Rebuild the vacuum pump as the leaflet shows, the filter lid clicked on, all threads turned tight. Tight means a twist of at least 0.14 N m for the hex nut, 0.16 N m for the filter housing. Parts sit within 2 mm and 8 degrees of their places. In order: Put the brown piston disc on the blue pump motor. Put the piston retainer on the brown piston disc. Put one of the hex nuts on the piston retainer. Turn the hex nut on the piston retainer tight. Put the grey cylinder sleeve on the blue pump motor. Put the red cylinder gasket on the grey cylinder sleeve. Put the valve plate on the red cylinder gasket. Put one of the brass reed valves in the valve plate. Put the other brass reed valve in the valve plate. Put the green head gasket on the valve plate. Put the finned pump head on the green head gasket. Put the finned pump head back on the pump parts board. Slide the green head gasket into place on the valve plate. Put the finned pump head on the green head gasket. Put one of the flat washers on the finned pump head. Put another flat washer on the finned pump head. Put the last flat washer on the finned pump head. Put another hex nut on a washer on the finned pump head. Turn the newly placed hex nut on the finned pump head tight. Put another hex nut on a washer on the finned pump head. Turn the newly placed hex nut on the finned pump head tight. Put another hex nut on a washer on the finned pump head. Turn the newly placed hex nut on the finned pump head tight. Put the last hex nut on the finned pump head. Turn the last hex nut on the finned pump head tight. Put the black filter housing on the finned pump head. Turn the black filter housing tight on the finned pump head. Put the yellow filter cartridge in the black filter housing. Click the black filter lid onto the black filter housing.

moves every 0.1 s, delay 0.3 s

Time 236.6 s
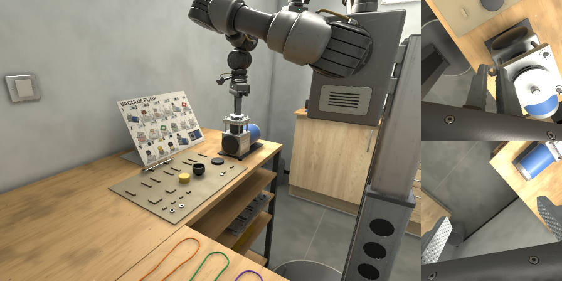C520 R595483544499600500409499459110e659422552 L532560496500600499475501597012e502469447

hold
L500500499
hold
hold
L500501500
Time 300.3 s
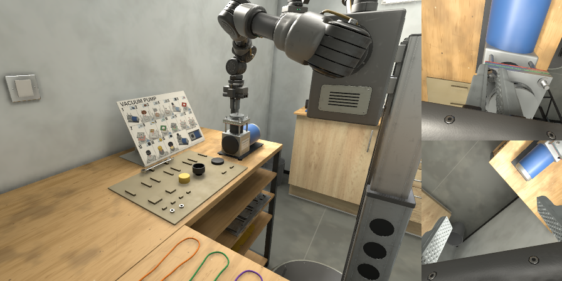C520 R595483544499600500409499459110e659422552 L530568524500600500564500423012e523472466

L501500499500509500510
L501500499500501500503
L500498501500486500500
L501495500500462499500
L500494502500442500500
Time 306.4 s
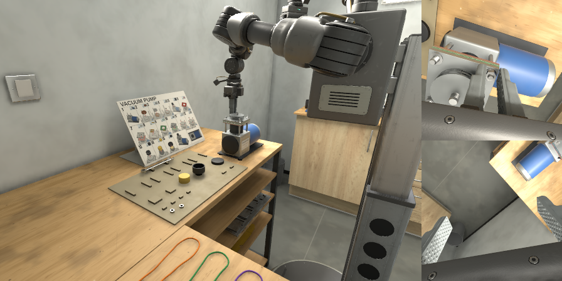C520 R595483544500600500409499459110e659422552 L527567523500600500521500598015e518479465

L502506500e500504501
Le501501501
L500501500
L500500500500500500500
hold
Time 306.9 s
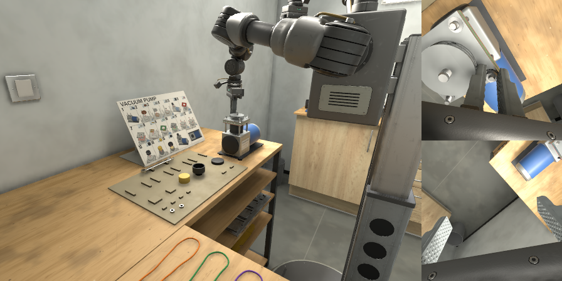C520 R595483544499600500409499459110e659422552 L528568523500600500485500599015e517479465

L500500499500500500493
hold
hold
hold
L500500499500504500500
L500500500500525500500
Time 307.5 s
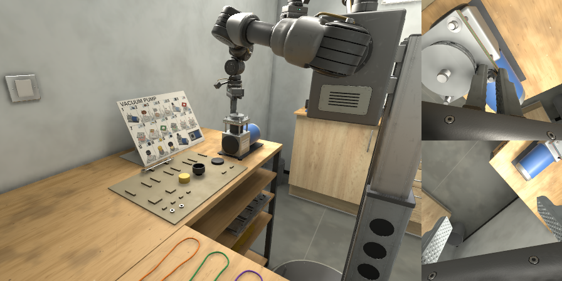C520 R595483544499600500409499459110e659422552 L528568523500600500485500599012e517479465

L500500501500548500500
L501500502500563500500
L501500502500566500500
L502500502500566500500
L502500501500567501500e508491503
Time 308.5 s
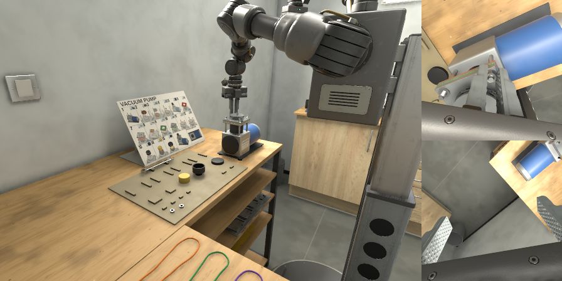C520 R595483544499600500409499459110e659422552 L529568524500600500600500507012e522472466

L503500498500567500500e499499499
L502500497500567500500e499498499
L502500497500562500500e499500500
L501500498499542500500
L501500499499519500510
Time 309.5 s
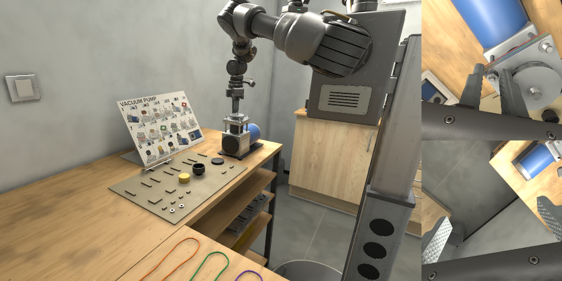C520 R595483544499600500409499459110e659422552 L530568523500600500516500401015e522472466

L497497503500434500500
L496499502500434500500
L496500501500434500500e495513500
L496500500500434500500e498503499
L496500499500433500500e499499499
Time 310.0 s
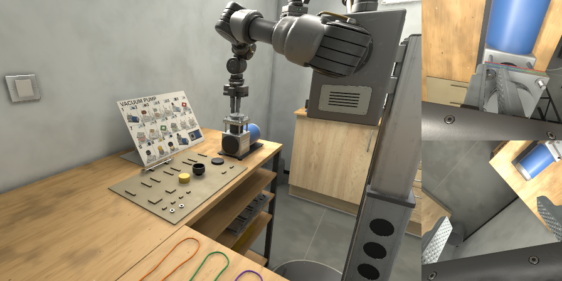C520 R595483544499600500409499459110e659422552 L530567525500600500591500458015e520478466

L496500499500433500500e499499499
L497500498500433500500e497501498
L497500497500434500500e496500497
L498500496500433500500e497497497
L498500496500433500500e496498496
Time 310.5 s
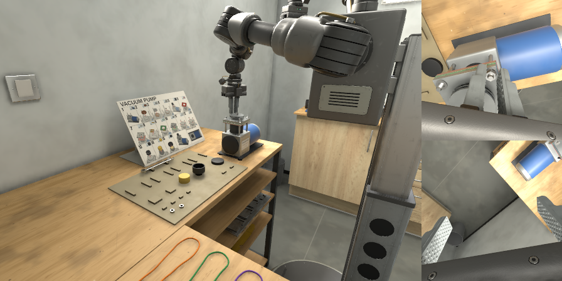C520 R595483544499600500409499459110e659422552 L528567524500600500578500563015e519479466

L499500496500438500500e497498497
L501503497500458500500
L503506499500482500500
hold
L501502500
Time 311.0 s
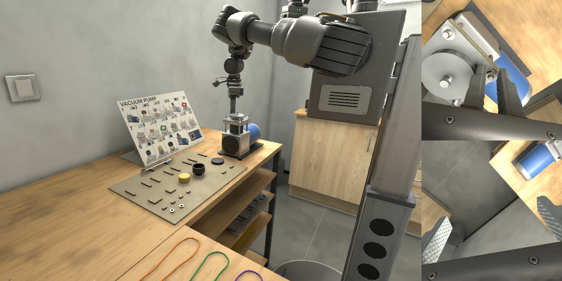C520 R595483544499600500409499459110e659422552 L527567523500600500488500599015e517479465

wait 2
L500500500500500500493
hold
L500500500
hold
L500500500500513500500
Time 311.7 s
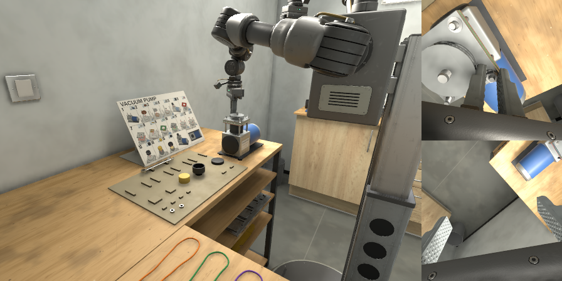C520 R595483544499600500409499459110e659422552 L528568523500600500485500599013e517480465

L500500501500537500496
L500500502500557500500
L501500502500565500500
L502500502500566500500
L502500502500566500500
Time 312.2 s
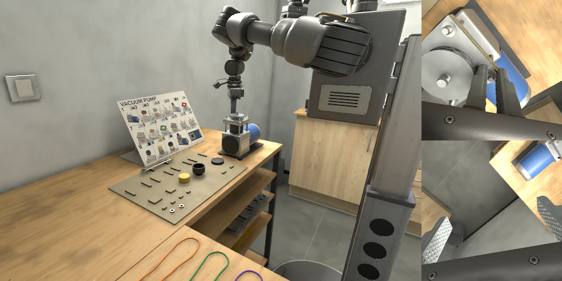C520 R595483544499600500409499459110e659422552 L528568523500600500515500599012e519477465

L502500501500567500500e506493502
L503500501500566500500e503498501
L503500500500566500500e501500500
L503500499500566500500e501499500
L503500499500567500500e499500499
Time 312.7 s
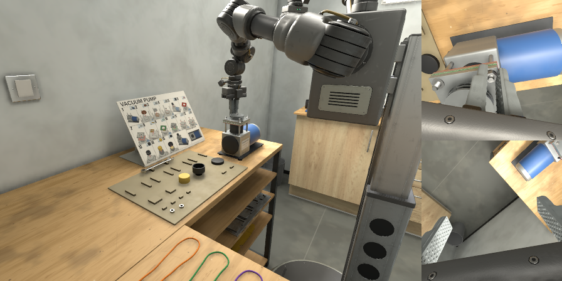C520 R595483544499600500409499459110e659422552 L529568524500600500596500529012e522473466

L503500498500566500500e499499499
L503500498500567500500e499499499
L502500497500567500500e498499498
L502500497500554500500e497502499
L501500498500529500500
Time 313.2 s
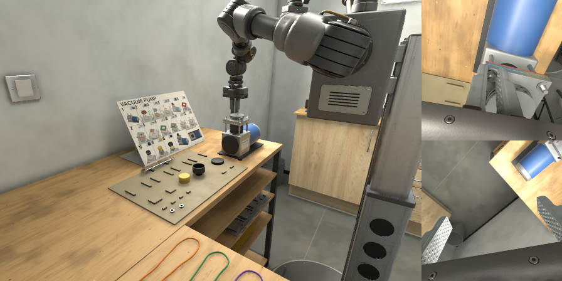C520 R595483544500600500409499459110e659422552 L530569524500600500560500420012e522472466

L501500499500509499510
L501500499500501499503
L502498500500486500500
L502495501499462500500
L500493503500443500500
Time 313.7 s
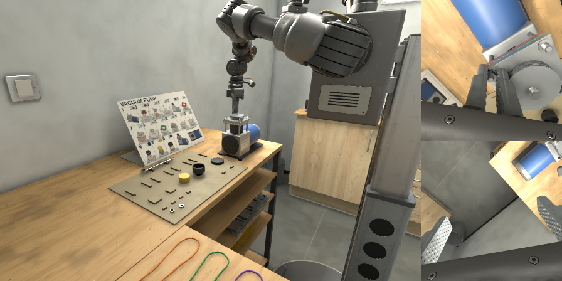C520 R595483544500600500409499459110e659422552 L530569523500600500515500401015e521473466

L498496503500435500500
L496499502500434500500
L496500502500434500500e496511500
L496500501500434500500e498503499
L496500500500433500500e498502499
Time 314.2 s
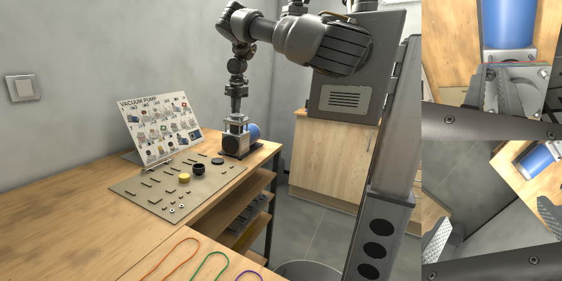C520 R595483544499600500409499459110e659422552 L531567524500600500579500438015e520478467

L496499499500434500500e497502498
L496500498500434500500e498498498
L497500497500434500500e498497498
L497500497500434500500e496500497
L498500496500433500500e495500496
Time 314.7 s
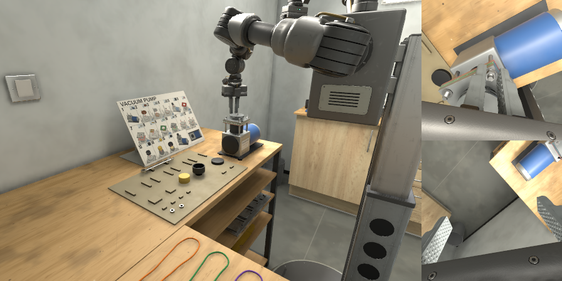C520 R595483544499600500409499459110e659422552 L528567524500600500590500544015e519479466

L499500496500434500500e497498497
L500501496500447500500e497500498
L502505498500470500500
L503506499
hold
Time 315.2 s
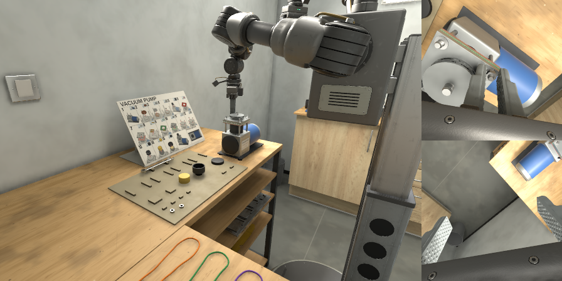C520 R595483544499600500409499459110e659422552 L527567523500600500501500600015e517479465

hold
L500500500500500500500
hold
L500500500500500500493
hold
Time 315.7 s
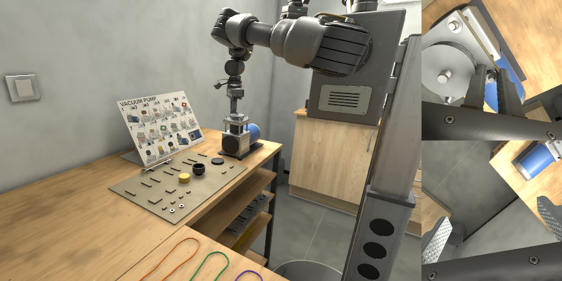C520 R595483544499600500409499459110e659422552 L528569523500600500485500599015e517480465

hold
hold
L500500499500504500500
L500500500500525500496
L500500501500548500500
L501500502500562500500
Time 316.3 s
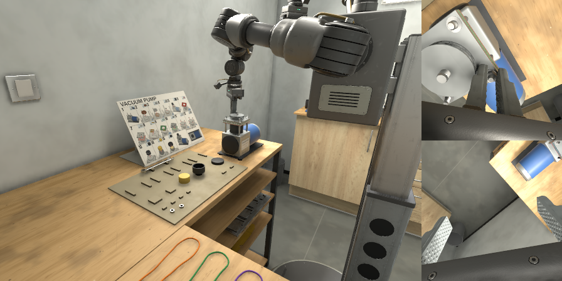C520 R595483544499600500409499459110e659422552 L528569523500600500486500599012e517480465

L501500502500566501500
L502500502500567501500
L502500501500567500500
L503500501500566500500e505495502
L503500500500566500500e502499501
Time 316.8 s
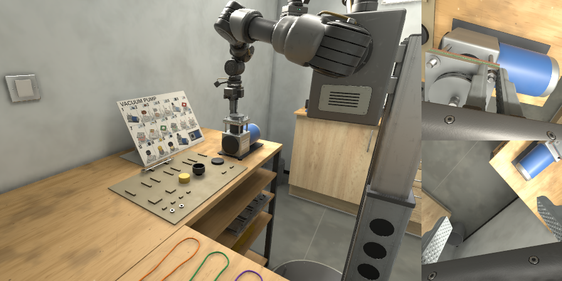C520 R595483544499600500409499459110e659422552 L528569524500600500581500559012e521474466

L503500500500566500500e500502501
L503500499500566500500e500500500
L503500499500566500500e500500500
L503500498500567500500e500499500
L503500498500567500500e499499499
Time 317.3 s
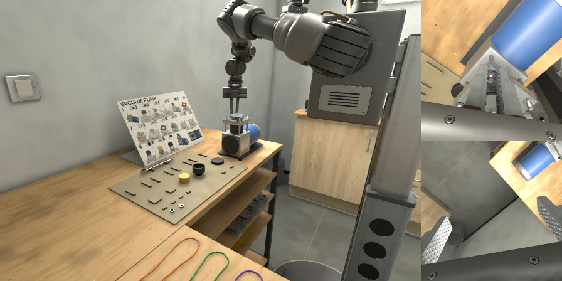C520 R595483544500600500409500459110e659422552 L529569524500600500593500464012e522473466

L502500497500563500500e499498499
L502500498500542500500
L502500499500519500510
L501500499499504500503
L502499499499496499500
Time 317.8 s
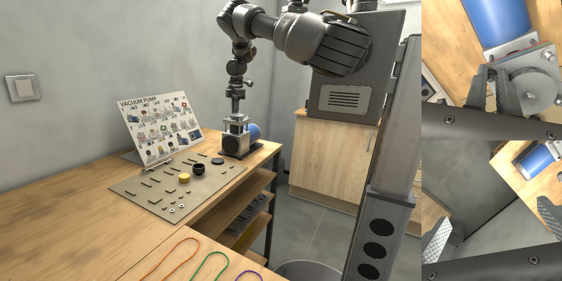C520 R595483544500600500409500459110e659422552 L530569523500600500519500402012e522472466

L501496500500474500500
L501493501500451500500
L499494503500437500500
L497498503500434500500
L496500503500433500500
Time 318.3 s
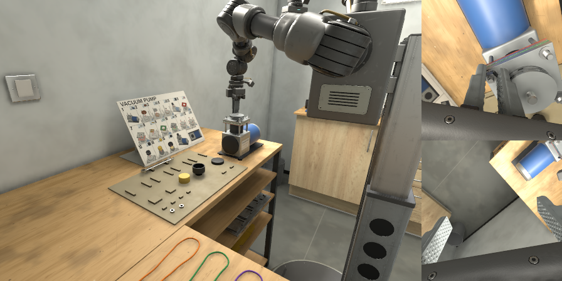C520 R595483544499600500409499459110e659422552 L531568524500600500545500411016e522473466

L496501502500433500500e495513500
L496500500500434500500e498505500
L496500499500434500500e498500498
L496499498500433500500e497501498
L497500497500434500500e497500498
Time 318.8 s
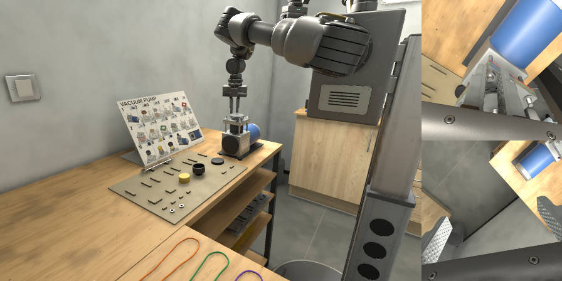C520 R595483544499600500409499459110e659422552 L529567525500600500600500501015e519479466

L497500497500434500500e496500497
L498500497500433500500e497498497
L499499496500434500500e496499497
L500500495500438500500e498496498
L501503497500459500500e499499499
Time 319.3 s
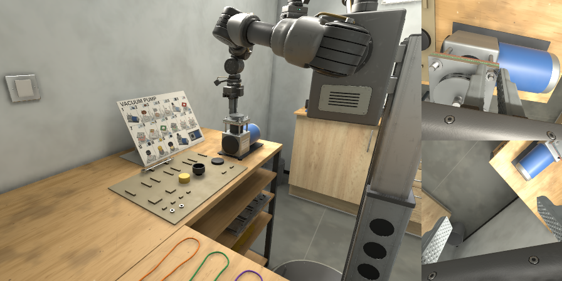C520 R595483544499600500409499459110e659422552 L528567524500600500542500591015e518479465

L502506499500481500500
L502506500
hold
hold
hold
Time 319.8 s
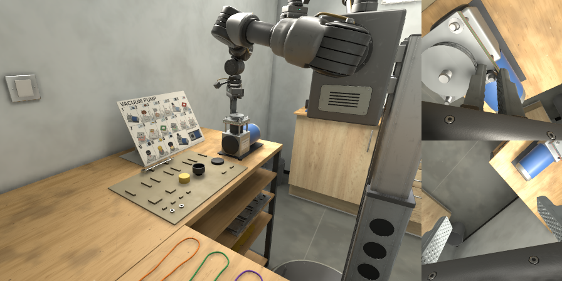C520 R595483544499600500409499459110e659422552 L528569522500600500484500599015e517480465

L500499500500500500485
hold
L500500500
hold
L500500499500504500500
L500500500500523500500
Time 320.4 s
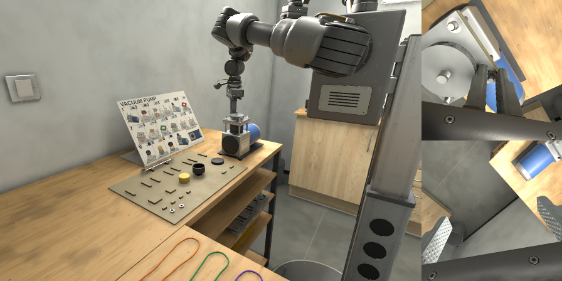C520 R595483544499600500409499459110e659422552 L528569523500600500484500599012e517480465

L501500501500544500500
L501500502500558500500
L502500502500561501500
L502500501500561501500
L502500501500557500500
L502500500500539500500e504495501
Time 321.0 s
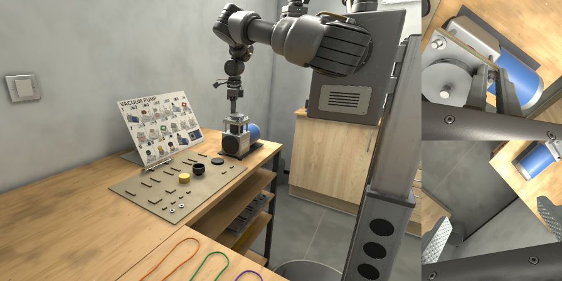C520 R595483544499600500409499459110e659422552 L528569523500600500541500591012e520476466

hold
L501500499500505500500
hold
hold
L501500499500501500510
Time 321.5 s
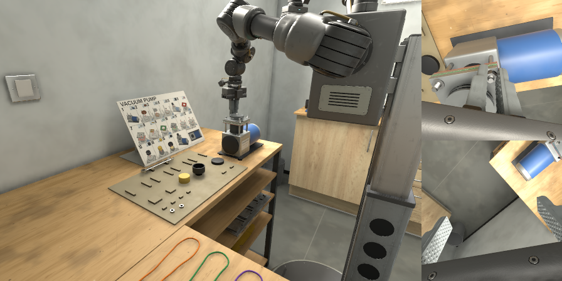C520 R595483544499600500409499459110e659422552 L529569524500600500587500549012e522473466

L501500499500500500503
hold
L500500500
hold
hold
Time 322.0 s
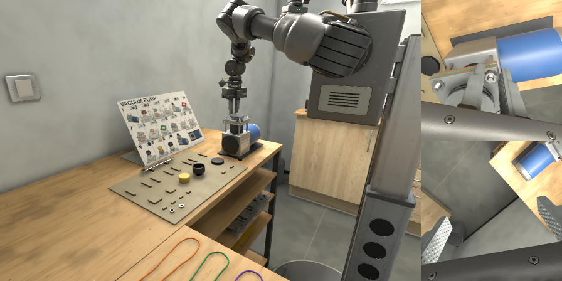C520 R595483544499600500409499459110e659422552 L529569524500600500588500548015e522473466

hold
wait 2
L500490499
L499481497
L493470483500495500500
L486467466500488500512
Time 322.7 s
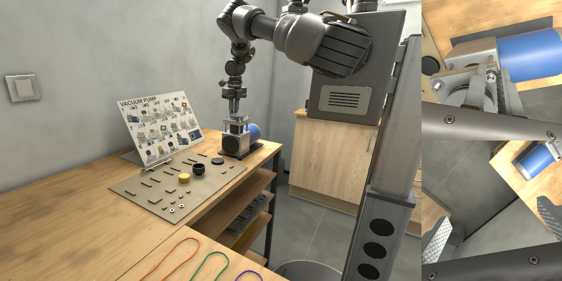C520 R595483544499600500409499459110e659422552 L529568524500600500588500548015e522472466

L479476449500482500500
L475493438500479499500
L473510433500477499500
L473520433499476499500e456508449
L475525436499477500500
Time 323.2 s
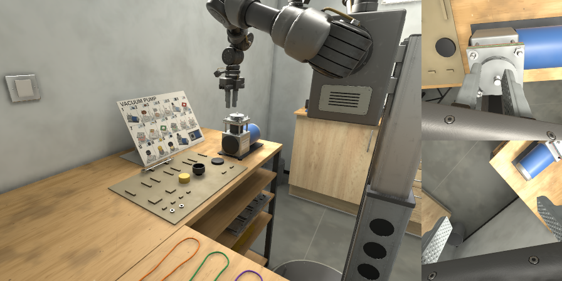C520 R595483544499600500409499459110e659422552 L522557507500600501576500565027e508463450

L476526437499478500500
L476527436500479500500
L476527436500479500500
L475527436500478500500e477517444
L475527437499478500500
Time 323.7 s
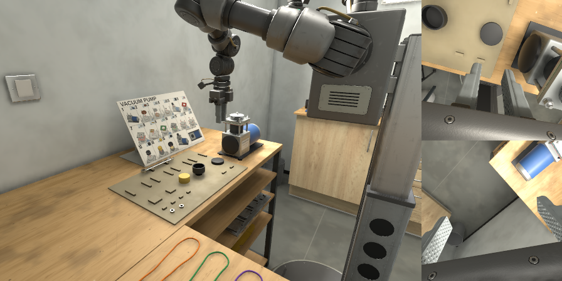C520 R595483544499600500409499459110e659422552 L509568475500600501546500589027e489469425

L476527437499478500500
L476528437499478500500
L475527437500478500500e492531430
L475527437500478500500e498531430
L475527436500478500500e504533426
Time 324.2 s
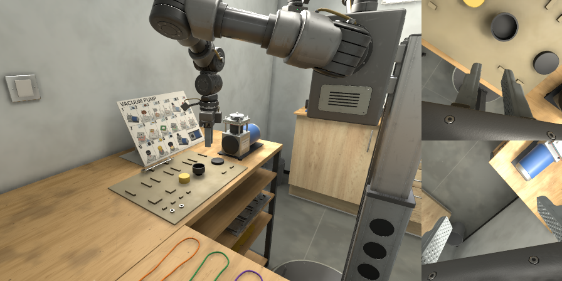C520 R595483544499600500409499459110e659422552 L497582444500600500511500599027e479480396

L475527437500478500500e510530430
L476528438500478500500e515526436
L478528444500480500500
L484528458499486501500
L490526475499492501500e509521479
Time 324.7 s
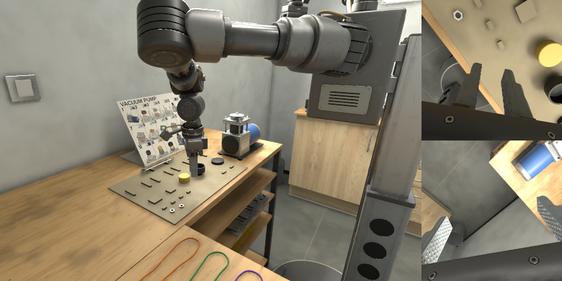C520 R595483544499600500409500459110e659422552 L485595414500600501473499596027e482494361

L495518489500496500500
L498507497500498500500
hold
hold
hold
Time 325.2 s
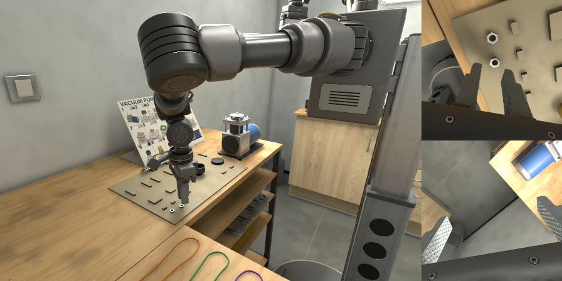C520 R595483544500600500409500459110e659422553 L480605401500600500459500591027e486502350

L500506501
L500511503
L500515503
L500514501500501500500
L500510500
